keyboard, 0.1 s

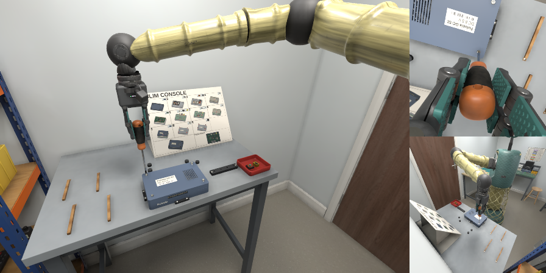R -211 250 552, 0 100 2, -92 1 -40, 30. Base. Camera 472, 0 44 90, 100 -1 0

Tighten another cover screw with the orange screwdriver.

> a1 f2 q11 x8
